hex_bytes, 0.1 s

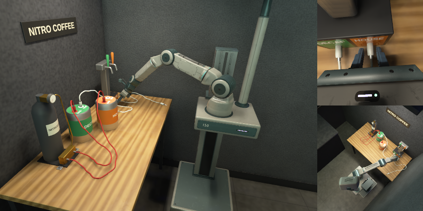R -286 703 1453, -59 80 13, 20 0 98, 30. Base. Camera 738, 2 45 89, 100 -4 0

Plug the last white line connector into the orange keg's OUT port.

7F78067E7800800800B96800800800
